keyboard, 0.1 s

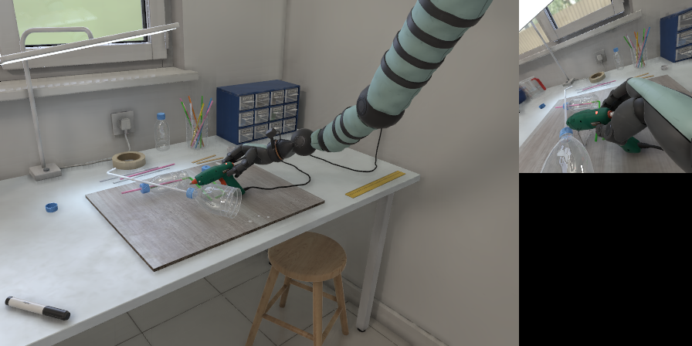R -72 478 1099, -74 58 -34, -44 -4 90, 20, tips 14 30 124, 22 66 125, 5 63 125, -12 61 122, -31 59 109. Base. Camera 578, 2 40 91, 100 -4 0

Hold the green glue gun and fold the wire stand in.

> r6 w4 x15
